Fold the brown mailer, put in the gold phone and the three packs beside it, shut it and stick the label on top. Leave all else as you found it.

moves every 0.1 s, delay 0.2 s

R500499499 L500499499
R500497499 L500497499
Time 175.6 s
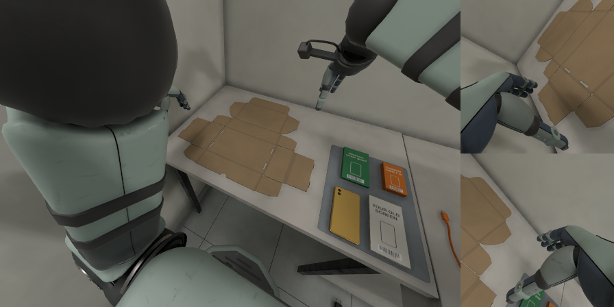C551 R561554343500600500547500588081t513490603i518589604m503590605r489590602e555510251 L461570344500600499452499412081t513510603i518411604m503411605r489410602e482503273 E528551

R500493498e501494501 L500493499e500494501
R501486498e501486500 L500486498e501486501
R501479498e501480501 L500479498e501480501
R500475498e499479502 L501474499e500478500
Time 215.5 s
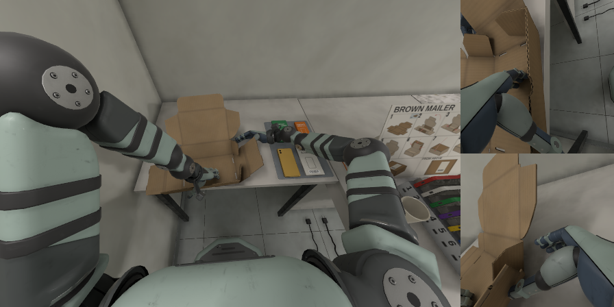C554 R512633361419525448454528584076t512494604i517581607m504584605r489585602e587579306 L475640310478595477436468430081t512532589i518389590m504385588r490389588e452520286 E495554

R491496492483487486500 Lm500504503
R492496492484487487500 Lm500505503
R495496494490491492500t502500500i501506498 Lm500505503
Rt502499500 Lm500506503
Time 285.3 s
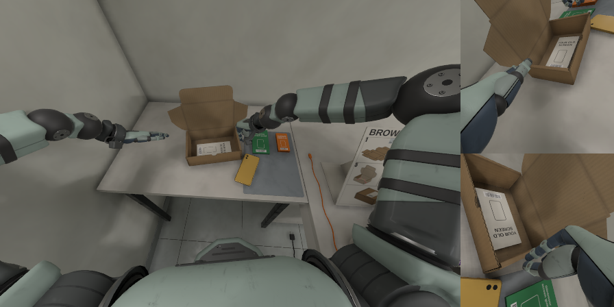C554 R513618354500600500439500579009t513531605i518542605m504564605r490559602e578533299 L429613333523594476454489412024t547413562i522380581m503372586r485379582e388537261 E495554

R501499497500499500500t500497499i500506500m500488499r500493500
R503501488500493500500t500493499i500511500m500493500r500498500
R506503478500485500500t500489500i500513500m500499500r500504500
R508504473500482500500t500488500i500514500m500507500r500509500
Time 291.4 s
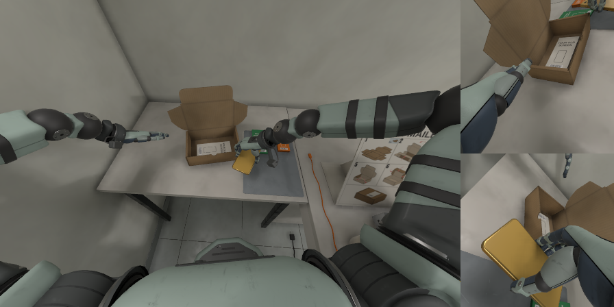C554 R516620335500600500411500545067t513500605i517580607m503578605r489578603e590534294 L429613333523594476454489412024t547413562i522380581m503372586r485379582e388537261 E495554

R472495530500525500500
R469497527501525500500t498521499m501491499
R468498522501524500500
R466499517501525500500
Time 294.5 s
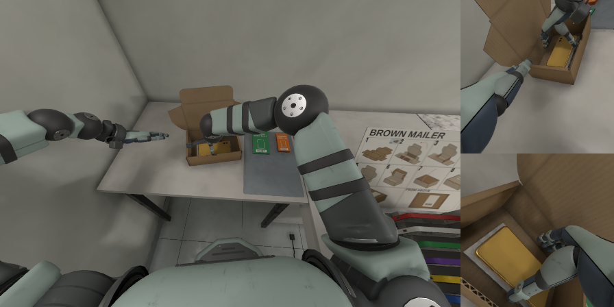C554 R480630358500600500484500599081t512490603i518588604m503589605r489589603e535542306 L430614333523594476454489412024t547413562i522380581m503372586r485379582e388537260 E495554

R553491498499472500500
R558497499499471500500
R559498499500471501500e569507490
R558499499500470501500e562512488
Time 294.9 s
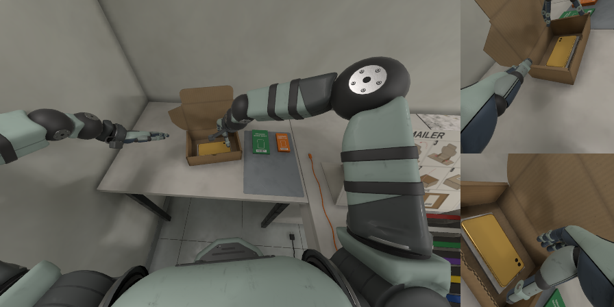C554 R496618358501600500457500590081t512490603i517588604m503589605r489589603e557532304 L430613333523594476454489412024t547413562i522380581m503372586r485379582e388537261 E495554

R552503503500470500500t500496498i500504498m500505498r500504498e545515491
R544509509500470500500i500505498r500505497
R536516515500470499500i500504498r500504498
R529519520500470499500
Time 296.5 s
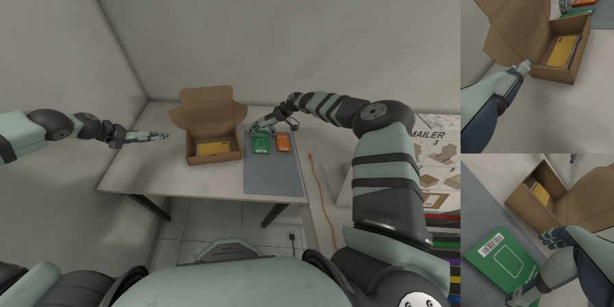C554 R537632371500600500400500506081t512486601i517593602m503594603r489594600e578554308 L429613333523594476454489412024t547413562i522380581m503372586r485379582e388537261 E495554

R501511498
hold
hold
R500499499t500502501i500497501m500498501r500498501
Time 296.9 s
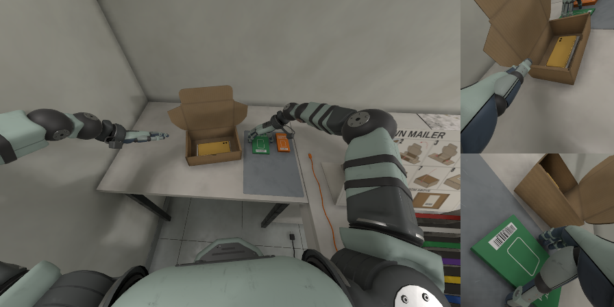C554 R537642371500600500400500507081t512486601i517593602m503594603r489594600e577560310 L429613333523594476454489412024t547413562i522380581m503372586r485379582e388537260 E495554

Rt500505503i500494503m500495502r500494502
hold
Rt500505502m500495501r500495501
Rt500506502i500496501m500494501r500496500
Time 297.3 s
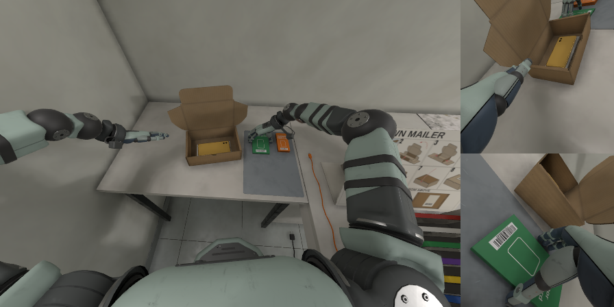C554 R537642371500600500400500507081t512488603i517590604m503592604r489591601e577560310 L429613333523594476454489412024t547413562i522380581m503372586r485379582e388537260 E495554

Rt500506501i500495501r500495500
Ri500495500r500495500
Rt500499500i501500500r500494500
Ri500501500m500494500r500499500
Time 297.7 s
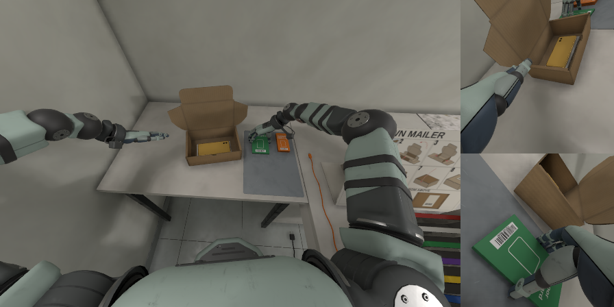C554 R537642371500600501400500507081t512494604i517585605m503589605r489585602e577560310 L429613333523594476454489412024t547413562i522380581m503372586r485379582e388537260 E495554

hold
Rm500494500
Rm500493501
Rm500493501
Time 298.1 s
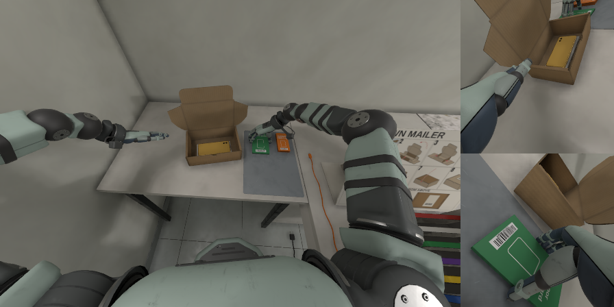C554 R537642371499600500400499507081t513492604i518585605m503586604r489583602e577560310 L429613333523594476454489412024t547413562i522380581m503372586r485379582e388537260 E495554

Rm500493501
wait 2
Rm500494500
hold
Rt500505501i500498500m500499500r500499500
Rt500514503i500493502m500497501r500497501
Rt500521503i500489502m500494501r500496501
Rt500522503i500488502m500492501
Rm500491500
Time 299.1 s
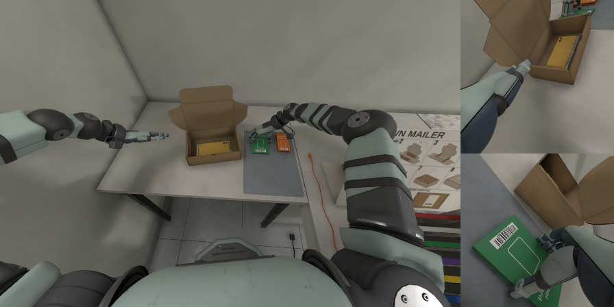C554 R537642371499600501400499507077t513494605i518584606m503584605r489583602e577560310 L429613333523594476454489412024t547413562i522380581m503372586r485379582e388537261 E495554

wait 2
R501484497m500493500
R502466493499503500500
R502455482500511500500
R502457469500520500500e533456470
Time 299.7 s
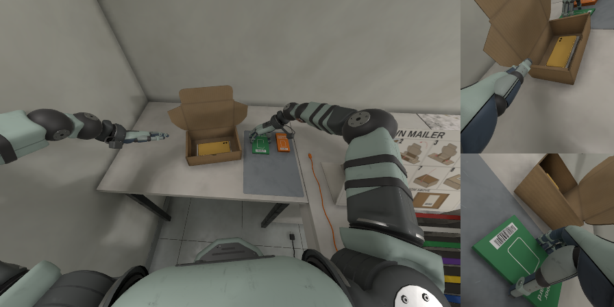C554 R537640370500600500400500507075t513495605i518582606m503582605r489582602e577558309 L429613333523594476454489412024t547413562i522380581m503372586r485379582e388537260 E495554

R494463467500525500500
R482472474500526500500
R466484486500527500500
R453493495499527500500
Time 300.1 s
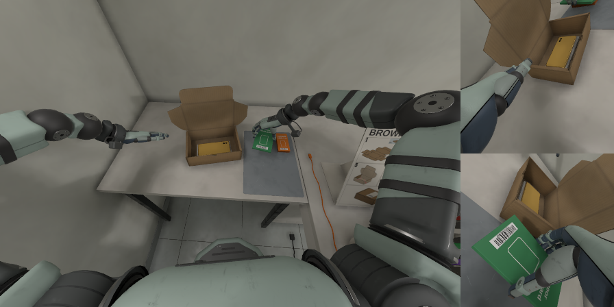C554 R537623361500600500405500532075t513495605i518582606m503582605r489582602e589541298 L429613333523594476454489412024t547413562i522380581m503372586r485379582e388537261 E495554

R447498499499527500500
R446499499500527500500
R446499499501527500500
R447499499501527501500
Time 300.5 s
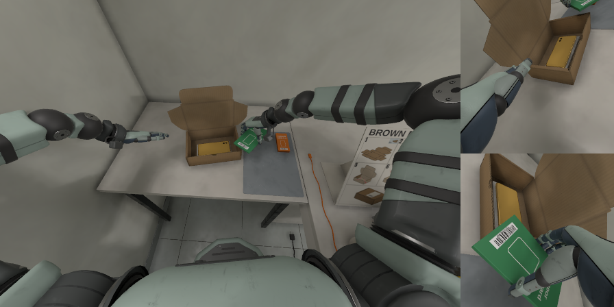C554 R519619358500600499425501566075t513495605i518582606m503582605r489582602e582534298 L429614333523594476454489412024t547413562i522380581m503372586r485379582e388537261 E495554

R447499500500527501500e437502510
R447500500500527500500e432508507
R453509500500524500500e434515504
R461521500500520501500
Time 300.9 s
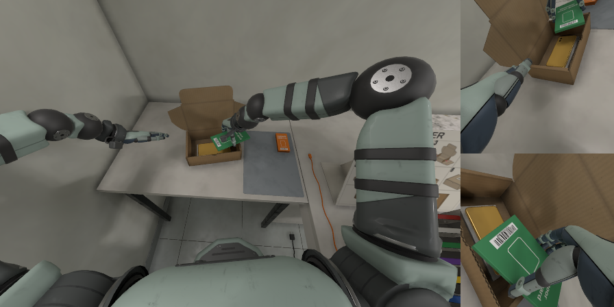C554 R496619358500600500456500590075t513495605i518582606m503582605r489582602e558532304 L429613333523594476454489412024t547413562i522380581m503372586r485379582e388537261 E495554

R477531502500513501500
R491536502t500517502i499492501m501494500
R500531502501501500500t500507501i500497500m500497500r500499500
R502521501t500499500i501500500m500501500r500501500
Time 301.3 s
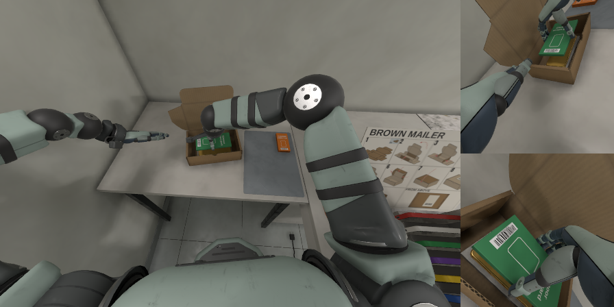C554 R480627358500600499484501599075t513495605i518582606m503582605r489582602e535540305 L430613333523594476454489412024t547413562i522380581m503372586r485379582e389537261 E495554

R501511500i500501500
Rm500501500r500501500
Rt500501500i500501500m500501500r500501500
Rt500499500i500502500m500502500r500503500
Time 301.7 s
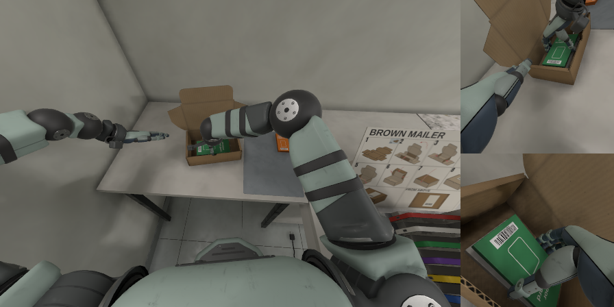C554 R479637359500600500485500599078t513492604i518584606m503583605r489583602e532547307 L430613333523594476454489412024t547413562i522380581m503372586r485379582e388537260 E495554

Rt500495498i500505499m500506500r500506500
Rm500506500r500507499
Ri500503499
Rt500499500
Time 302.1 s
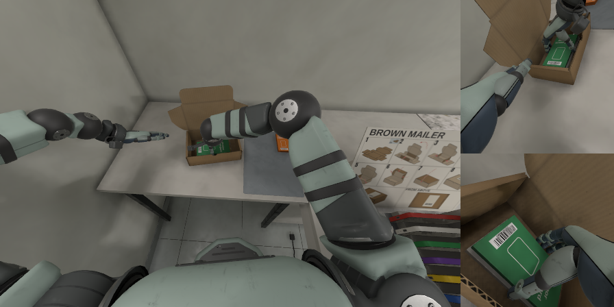C554 R479637359500600500485500599081t513492604i518587605m503586605r489586602e532547307 L430613333523594476454489412024t547413562i522380581m503372586r485379582e388537261 E495554

hold
hold
hold
hold
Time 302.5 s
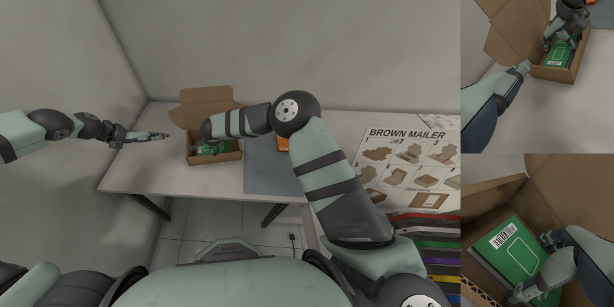C554 R479637359500600500485500599081t513488603i518590604m503590605r489591601e532547307 L430613333523594476454489412024t547413562i522380581m503372586r485379582e388537261 E495554

R501494498
R501478497
R506462496
R521456496
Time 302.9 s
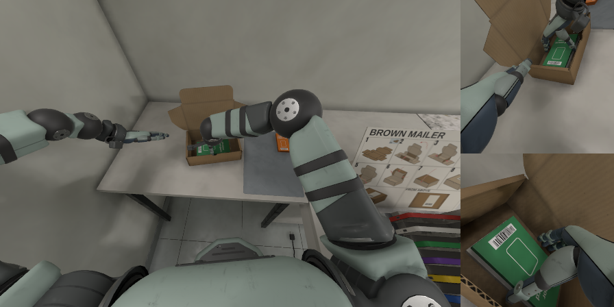C554 R479635359500600500485500599081t513488603i518590604m503590605r489591601e532547307 L430613333523594476454489412024t547413562i522380581m503372586r485379582e388537260 E495554

R537461496
R553477497e549480497
R562491498e555489498
R565498499e556493496
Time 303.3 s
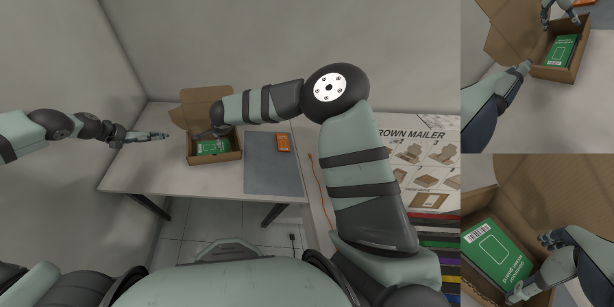C554 R490619358500600501485499599081t513488603i518590604m503591605r489591601e542534304 L430613333523594476454489412024t547413562i522380581m503372586r485379582e388537261 E495554

R565499500t500498499i500502499m500502499r500502499e554496492
R564502502500502500500t500495497i500506497m500505497r500505497e552501490
R563507506500504500500t500491495i500511494m500508495r500508495e547508491
R562512512500506500500t501489493i500512492m500510493r501508495
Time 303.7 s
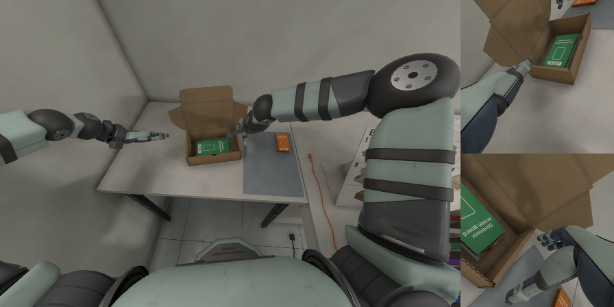C554 R517618358500600500485500599081t513488603i518590604m503592604r489592601e565530301 L429613333523594476454489412024t547413562i522380581m503372586r485379582e388537261 E495554

R560517517499508500500t498489493i500513491m500511493r501508495
R559519519499509500500t499489492i500511490m500511492r501508494
R556519519500508500500t500492493i500509492m500509493r500508494
R549517516501507500500r500508494
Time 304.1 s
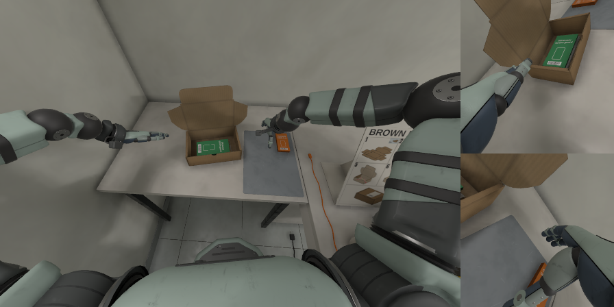C554 R543624364500600500495500600081t512475595i518603596m503604597r490602595e583534298 L429613333523594476454489412024t547413562i522380581m503372586r485379582e388537261 E495554

R539512512501506499500
R521506506
R506501502500501500500
hold
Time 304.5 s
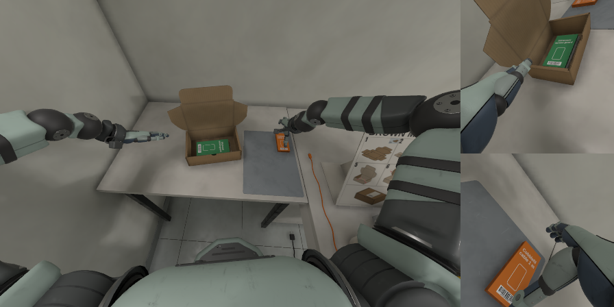C554 R561630370500600500504500600081t513469589i518610590m503611591r490611588e591540297 L429613333523594476454489412024t547413562i522380581m503372586r485379582e388537260 E495554

hold
R500499499
hold
R501508499
R501519499
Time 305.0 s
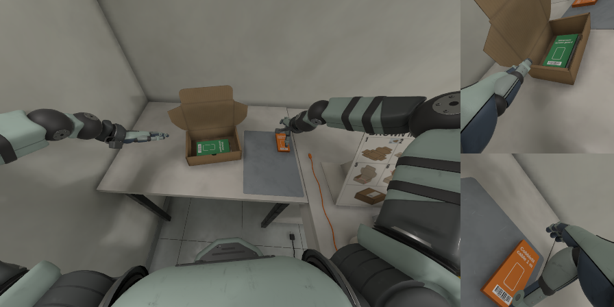C554 R562630371500600500504500600081t513469589i518610590m503611591r490611588e591541297 L429613333523594476454489412024t547413562i522380581m503372586r485379582e388537261 E495554

R501525500e499518509
R501523500
R500519499
R500514499
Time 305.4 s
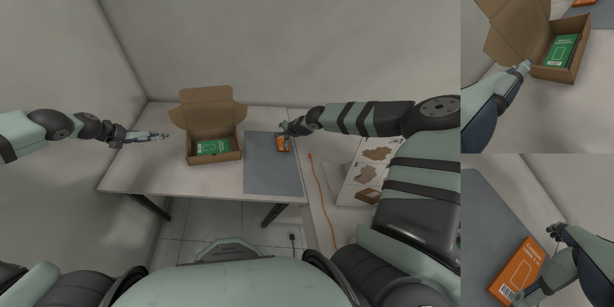C554 R562637371500600500504500600081t513469589i518610590m503611591r490611588e591545299 L429613333523594476454489412024t547413562i522380581m503372586r485379582e388537261 E495554

R500508499
hold
hold
Ri500500501m500499501r500498501
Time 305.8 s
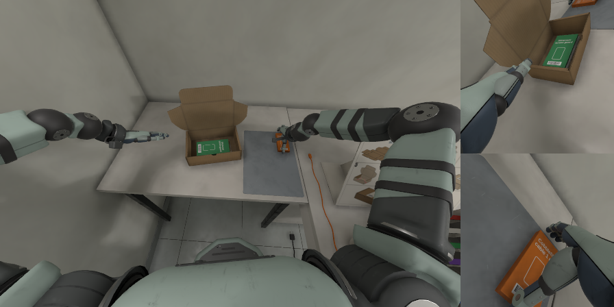C554 R562644371500600500504500600081t513469589i518610590m503611591r490611588e590549301 L429613333523594476454489412024t547413562i522380581m503372586r485379582e388537260 E495554

Rt500504503i500496503m500496503r500495504
Rt499504504i500495504m500495504r500494504
Ri500494504m500495504r500495504
Rt500498498i500496504m500495504r500495504
Ri500496503m500495504r500496503
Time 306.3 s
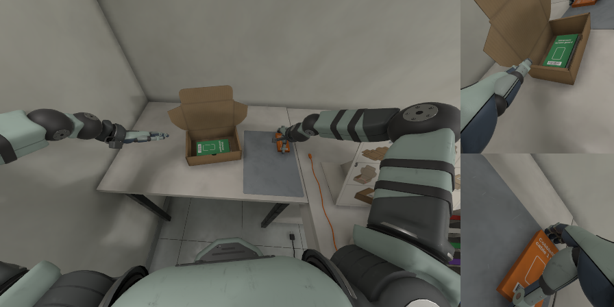C554 R562644371500600500504500600081t513471592i518606593m503607594r490606592e590549301 L429613333523594476454489412024t547413562i522380581m503372586r485379582e388537261 E495554

Ri500496503m500495503r500495504
Ri500494504m500495504r500495503
Rm500495503r500495503
Ri500495503m500494503r500495503
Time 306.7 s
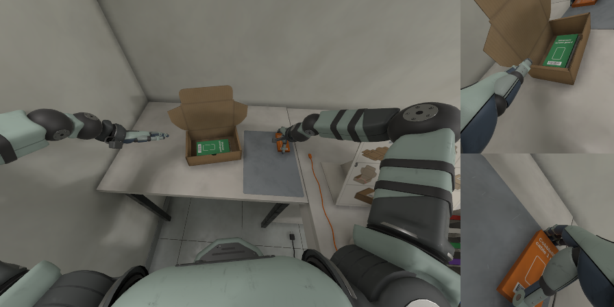C554 R562644371500600500504500600081t513469590i517601597m503602598r490601596e590549301 L429613333523594476454489412024t547413562i522380581m503372586r485379582e388537260 E495554

Ri500501499m501493503r499496503
Rr499496503
Rm500493503r500495503
Rm500493503r500494502
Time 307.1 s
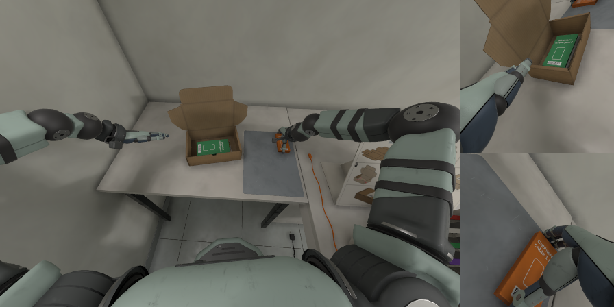C554 R562643371500600501504499600081t513469589i517598599m503600600r490595600e591549301 L429613333523594476454489412024t547413562i522380581m503372586r485379582e388537261 E495554

Rm500493503r500498500
Rm500493503
Rm500492503
Rr500501500
Rm501491503
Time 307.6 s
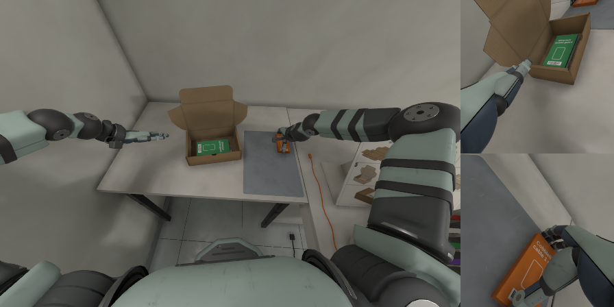C554 R562643371500600501504499600081t513469589i518600598m503599601r489591601e591549301 L429613333523594476454489412024t547413562i522380581m503372586r485379582e388537261 E495554

Rr500501500
Rm501491503
hold
Rm500491503
hold
Rm500490503
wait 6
Rt500504503i500498501m501493501r500499500
Rt500509507i500494503m501491502r500498501
Rt500510507i500493503m501490502
Rt499504503i500498501m500493502r500499500
Rt499499498i500501499r501496501
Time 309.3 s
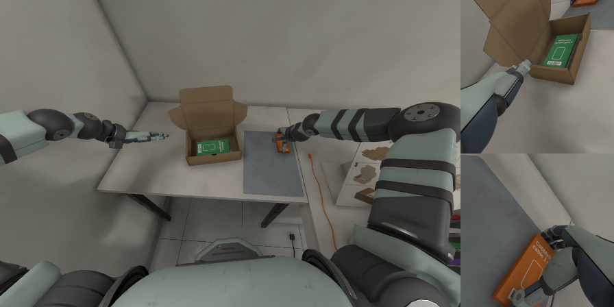C554 R562643371500600501504499600081t513471592i517597599m503597602r489592601e591549301 L429613333523594476454489412024t547413562i522380581m503372586r485379582e388537261 E495554

Ri500499500
Rt499502501i500497502m500493503r501497501
Rt499505504m500493503r500499500
hold
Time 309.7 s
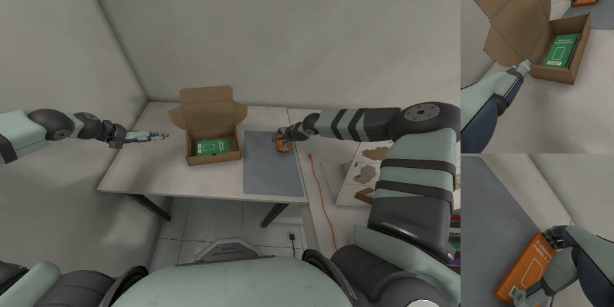C554 R562643372500600501504499600081t513472592i517596599m503594603r489593601e591549301 L429613333523594476454489412024t547413562i522380581m503372586r485379582e388537261 E495554

hold
R501503498t499502501i500497501m501492502
R501502498t499501500
hold
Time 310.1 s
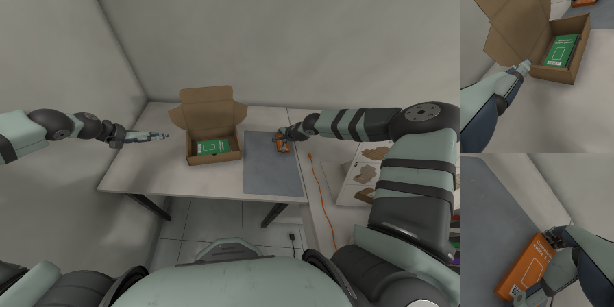C554 R562642372500600501504499600081t514476595i517596600m503595604r489594600e591549301 L429613334523594476454489412024t547413562i522380581m503372586r485379582e388537261 E495554

hold
Ri500496502m500491502r501496501
hold
Rt499502501i500494502m500490502
hold
Rt499504502i500493503m500489502r500496502
hold
R501499498t499504502i500492503r500494502
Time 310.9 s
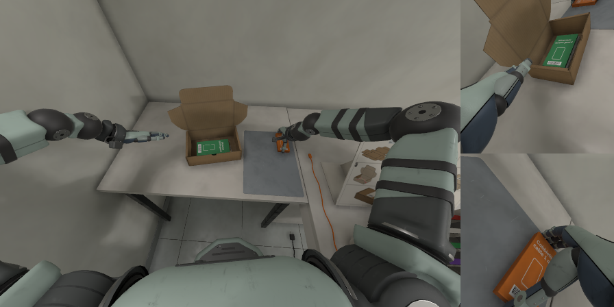C554 R562642371500600501504499600081t514476595i518595600m503595604r490594600e591548301 L429613333523594476454489412024t547413562i522380581m503372586r485379582e388537261 E495554

R501482498t498504502i500490503m501488502r501492502
R500462499
R493447497500498500500t495506502i500489503
R486447493500494500500
R479463490500485500500
